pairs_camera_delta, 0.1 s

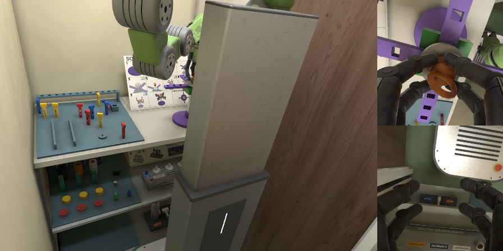R 71 248 1221, -3 94 33, -79 18 -59, 50, tips 18 -33 147, 18 33 147, -18 33 147, -18 -33 147. L 26 -235 1208, -13 86 49, 61 46 -64, 6, tips 20 11 144, 18 -10 144, -18 -12 145, -18 14 146. Base. Camera 1469, 13 -86 -49

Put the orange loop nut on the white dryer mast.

R: position x=+0 y=+0 z=+0 rotation rx=+0.1 ry=+0.0 rz=+0.0 grip=+1 index index_x=+0 index_y=+0 index_z=+0 middle middle_x=+0 middle_y=+0 middle_z=+0 ring ring_x=+0 ring_y=-1 ring_z=+0 | L: position x=+0 y=-1 z=-1 rotation rx=+0.9 ry=-2.3 rz=-1.8 grip=+30 thumb thumb_x=-2 thumb_y=+16 thumb_z=+3 index index_x=+0 index_y=-17 index_z=+2 middle middle_x=+0 middle_y=-14 middle_z=+2 ring ring_x=+0 ring_y=+13 ring_z=+1 | base forward=+0 left=+0 turn_left=+0.0
